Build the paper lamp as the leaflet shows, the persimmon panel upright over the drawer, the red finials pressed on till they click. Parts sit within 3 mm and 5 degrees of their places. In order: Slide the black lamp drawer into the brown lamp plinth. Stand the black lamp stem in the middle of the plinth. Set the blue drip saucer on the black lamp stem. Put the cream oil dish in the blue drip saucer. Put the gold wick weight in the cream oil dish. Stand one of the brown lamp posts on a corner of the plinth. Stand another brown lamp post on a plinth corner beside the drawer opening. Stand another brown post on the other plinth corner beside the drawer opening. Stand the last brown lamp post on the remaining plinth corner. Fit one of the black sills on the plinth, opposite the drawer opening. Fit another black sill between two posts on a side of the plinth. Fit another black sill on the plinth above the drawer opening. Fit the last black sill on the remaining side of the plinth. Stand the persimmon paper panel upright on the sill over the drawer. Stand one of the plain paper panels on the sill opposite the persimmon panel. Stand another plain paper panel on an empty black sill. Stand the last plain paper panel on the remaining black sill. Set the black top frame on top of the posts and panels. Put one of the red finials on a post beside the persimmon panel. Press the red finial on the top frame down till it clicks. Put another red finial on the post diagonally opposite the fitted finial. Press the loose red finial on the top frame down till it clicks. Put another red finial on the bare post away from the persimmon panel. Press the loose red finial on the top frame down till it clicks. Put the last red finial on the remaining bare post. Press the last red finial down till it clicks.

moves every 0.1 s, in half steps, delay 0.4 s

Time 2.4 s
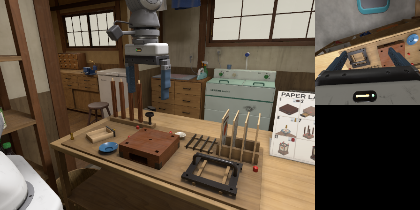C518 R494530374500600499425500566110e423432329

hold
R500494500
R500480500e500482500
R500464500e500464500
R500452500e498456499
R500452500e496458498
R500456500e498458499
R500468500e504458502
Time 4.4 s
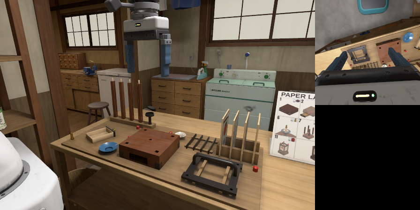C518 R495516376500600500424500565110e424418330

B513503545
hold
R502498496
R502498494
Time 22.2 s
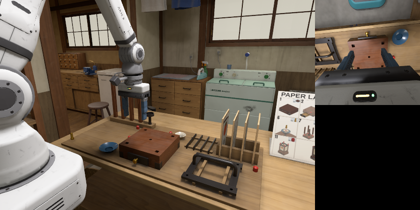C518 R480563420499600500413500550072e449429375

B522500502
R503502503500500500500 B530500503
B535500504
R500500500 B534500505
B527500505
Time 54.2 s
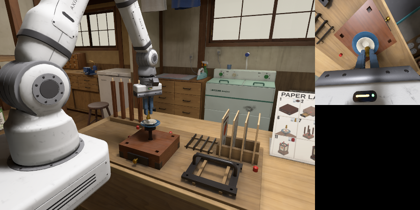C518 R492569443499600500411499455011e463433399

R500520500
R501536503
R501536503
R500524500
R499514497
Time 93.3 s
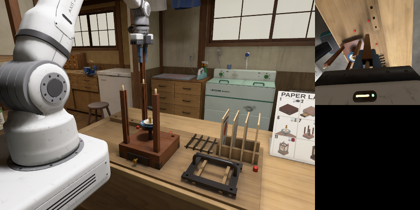C518 R486518488499600500571501570020e454434405

R569550417498572499500
R561568426500572500500
R551580437500570500500
R534578458498560499500
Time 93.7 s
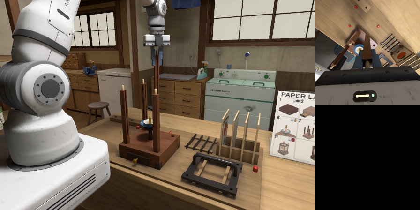C518 R503521469499600500597501523020e458430395

R518564479499544497500
R505536493499524497500
hold
hold
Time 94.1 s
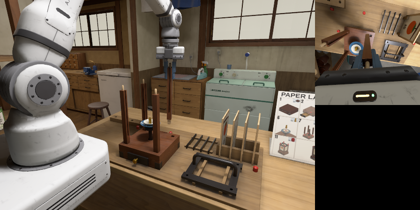C518 R516535453499600501595502470020e465430391

R500498500
hold
hold
hold
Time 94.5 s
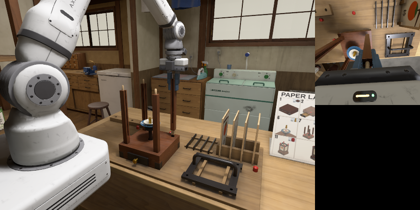C518 R518544450500600500587500450020e468432393

R498502499
R497506497
R495508496
R497510497
R498510499
R500512500
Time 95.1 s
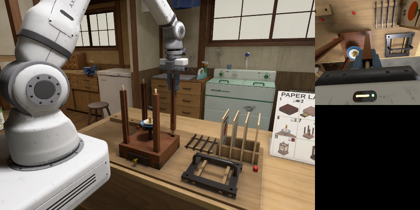C518 R518545450500600500587500451020e468432393

R500512500
R500512500
R500510500
R500510500
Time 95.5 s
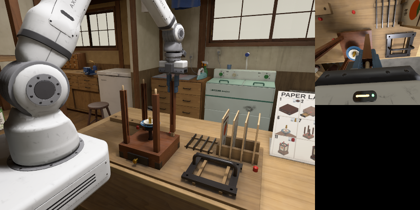C518 R518547450500600500587500451020e468433394

R500510500
R500510500
R500510500
R500510500
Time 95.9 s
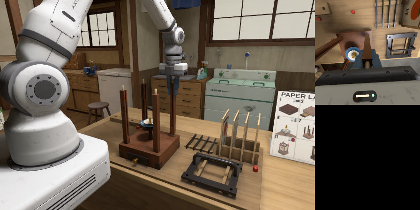C518 R518549450500600500587500451020e469433395

R500512500
R500508500
R500500500
hold
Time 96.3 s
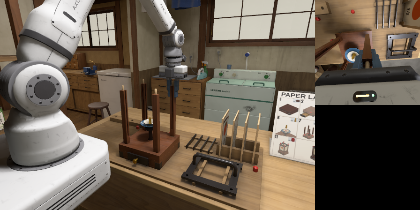C518 R518552450500600500587500451020e470434396

hold
hold
hold
hold
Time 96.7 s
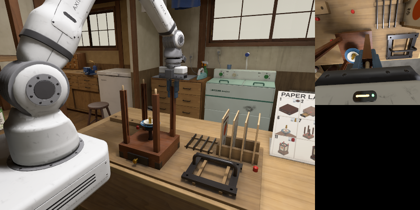C518 R518552450500600500587500451020e470435396

R500500500500500500515
hold
hold
hold
hold
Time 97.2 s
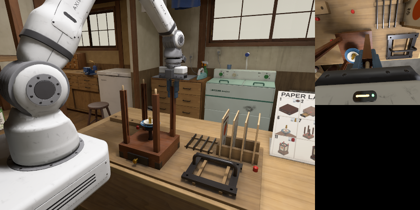C518 R518552450500600500587500451020e470435396

hold
R501466498
R501432498
R498406499
R504402502
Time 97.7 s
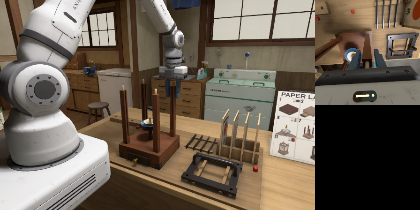C518 R518552450500600500587500451035e470435396

R527420514501500503500
R552454525501500503492
R574508536500500504500
R580552541500500504500
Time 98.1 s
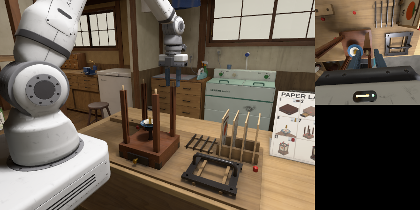C518 R518537450500600500587500451035e466431391

R568592534503500503500
R548616525503500503500
R532628516503500503500
R523634512503500503500
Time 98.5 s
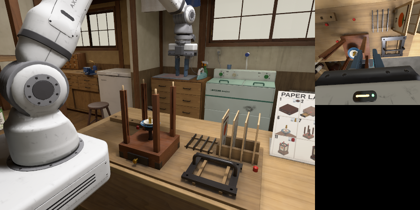C518 R529532455497600501587503451027e470433393

R518634510504500502500
R514634508504500502500
R514632508503500503500
R513626506503500503500
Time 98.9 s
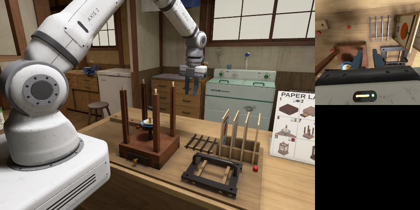C518 R539556460494600502587506451027e484447404

R509602504
R505572504502500501500
R501538503
hold
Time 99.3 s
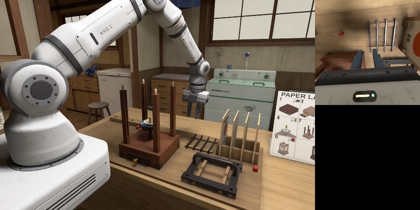C518 R543584462491600504587509451027e495463412

hold
hold
hold
R498532499
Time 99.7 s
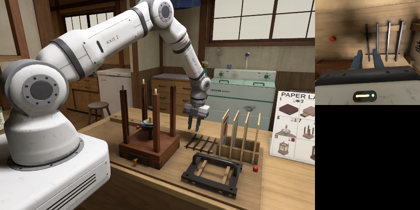C518 R544598463490599504587511451027e500474416

R494562498
R494572499
R495560502
R496536500
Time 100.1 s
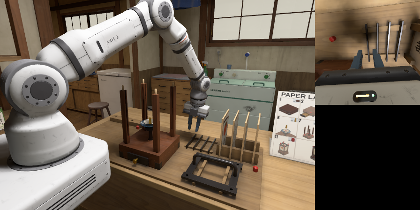C518 R544598463491599505587511451027e500474416

hold
hold
R500498500500500500474
hold
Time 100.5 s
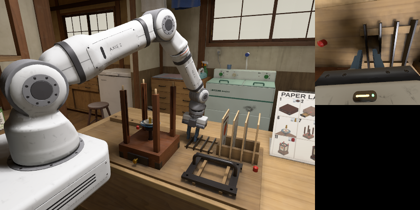C518 R542612463490599504587511451027e503483419

hold
hold
hold
hold
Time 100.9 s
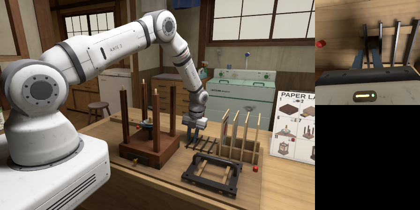C518 R542612463490599504587511451019e503484419

hold
hold
R501468498500492500500
R501434498501482498500
R498398499501466498500
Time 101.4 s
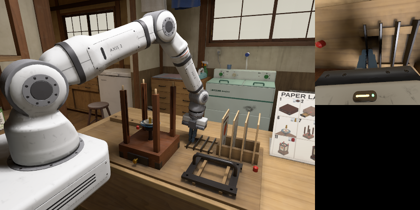C518 R542612463490599504587511451005e503484419

R494382499499454497500
R489374504499446497500
R482372507499444497500
R472374510499446497500
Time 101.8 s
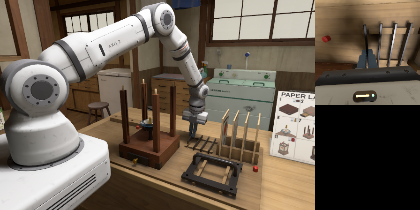C518 R543603463491600504591510459005e501479418

R467376512499446497500
R460378511499444497500
R456380507501444498500
R451382498502446496500
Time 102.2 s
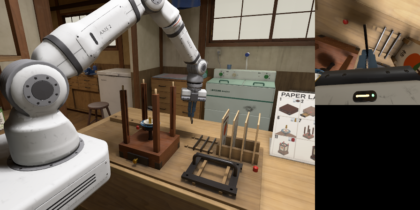C518 R540576464493600501600507498005e493463413

R445384491502446496500
R434390486501446498500
R423406482501446498500
R409440478501448498500
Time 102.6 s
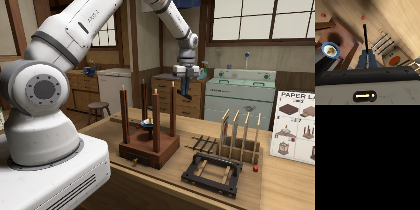C518 R532554466495600498594505533005e481448408

R402474475503452499500
R424510480503462499500
R454530486500472500500
R480526496499486502500
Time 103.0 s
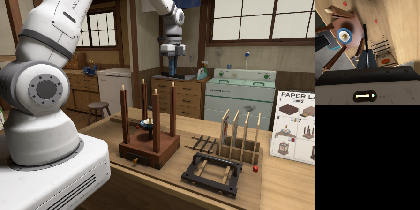C518 R516529463499600499570502571005e467434397

hold
hold
R501498498500500500500
hold
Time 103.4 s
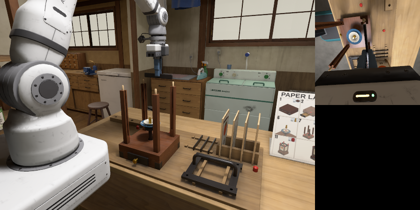C518 R502531459500600499550501587005e458428391

hold
R500500500
hold
hold
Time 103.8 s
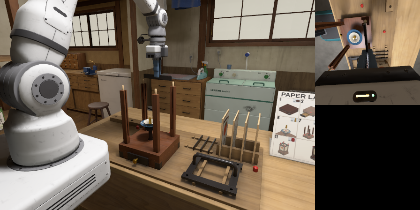C518 R502532459499600500549501587005e458428391

R500504500
R501510498
R501512498
R502512501
R502512501
R500510500
R501510498
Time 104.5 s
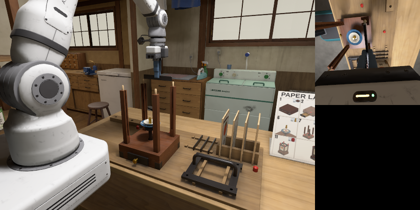C518 R502533459499600499549501587005e458428392

R501510498
R500512500
R499512502
R500512500
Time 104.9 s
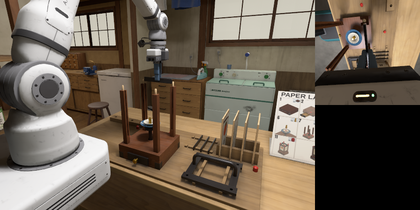C518 R502535459499600499549501587005e459429393

R500510500
hold
hold
hold
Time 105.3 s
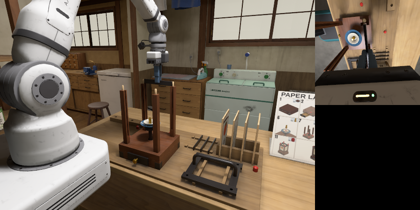C518 R502538459499600499549501587005e459430394

R501528498500500500509
R500558500
R500576500
R500580500
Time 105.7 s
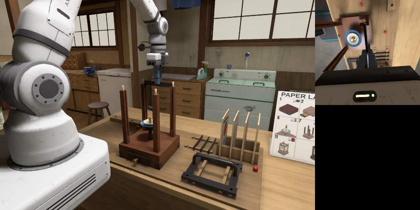C518 R502539459499600499549501587005e460430394

R499580497492500503500
R499582497483500510500
R498584499479500513500
R498584499480500511509
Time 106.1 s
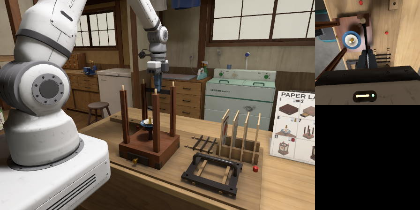C518 R502549459499600499549501587006e462433399

R499582497489500506500
R499582497
R501572498500500500509
R501558498
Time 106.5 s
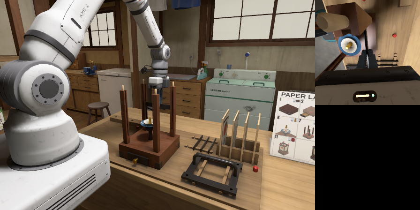C518 R502567459493599489549513586007e470443410

R500542500
R500528500
R500516500
hold
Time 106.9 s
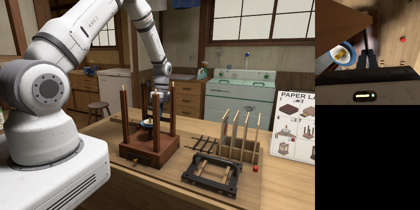C518 R502583459491598484548518586007e475453419

hold
hold
R498500499500500500510
R498500499500500500507
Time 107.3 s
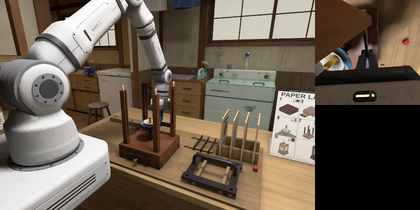C518 R502590459491598484548518586008e477458422

hold
hold
hold
hold
hold
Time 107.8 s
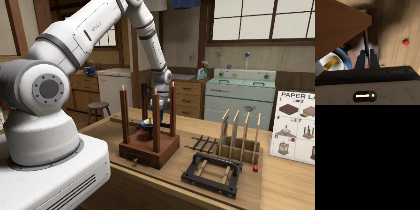C518 R502590459491598484548518586017e477458422

hold
R502464501
R502426501
R500390500
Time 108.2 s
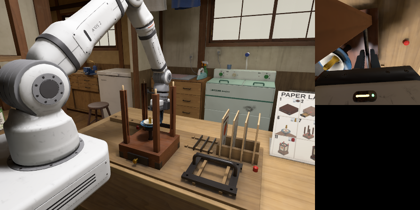C518 R502590459491598484548518586014e477458422

R498372499
R500362500506500496500
R500362500512500492500
R501360498517500492500
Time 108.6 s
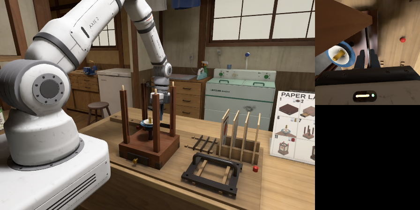C518 R502580459491598484548518586014e475453419

R502364501517498492500
R508380501514488493500
R522404501509476495512
R559442500503460497500
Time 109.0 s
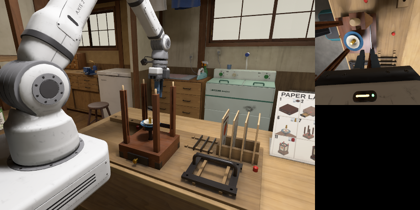C518 R502551459495599491549511587014e466438405

R595482498500446500500
R610532498499434502500
R606574496500428500500
R589602495501426498500
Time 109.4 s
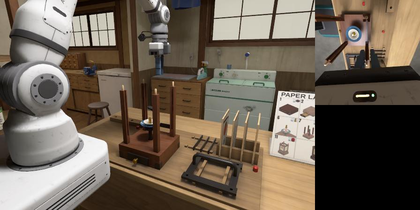C518 R505527459500600500538500593015e458428391

R575618493501426498500
R563626497501426498500
R556630501501426498500
R549632504501426498500
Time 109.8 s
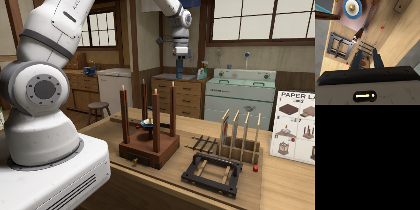C518 R527536458499600500490500599026e470434396

R543634506501430498500
R538634508501440498500
R533630505501456498500
R523608503501476498500
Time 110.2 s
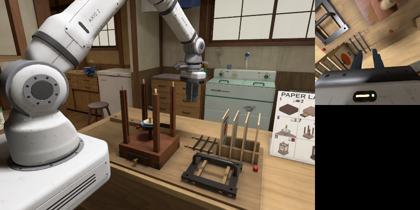C518 R541562457499600500439499579026e485448404

R514580502
R506542502501498498500
hold
hold
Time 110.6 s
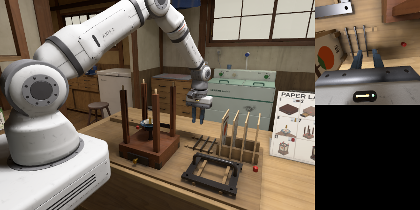C518 R549590459499600500414499550026e497466412

R498500499
hold
hold
R500532500
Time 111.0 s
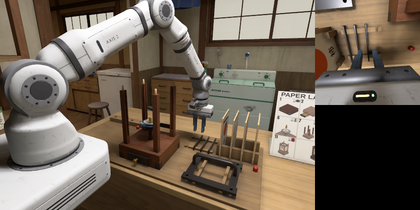C518 R550597459499600500413499549026e501474415

R501562503
R501574503
R501562503
R498536499
hold
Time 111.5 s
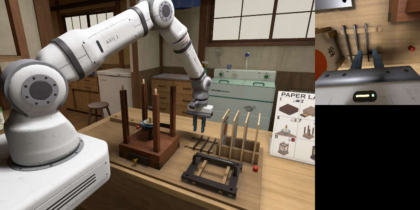C518 R550599459500600500413500549026e501475415

hold
R500498500500500500474
hold
hold
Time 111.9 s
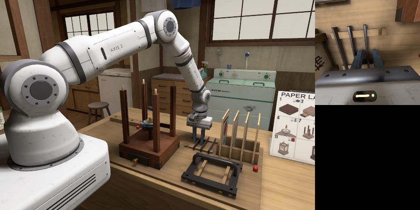C518 R550612459499600500413499549026e504485418

hold
hold
hold
hold
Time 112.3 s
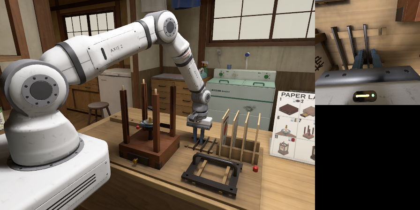C518 R550612460499600500413499549017e504485418

hold
R499466497
R495430496
R489396491
R480382485
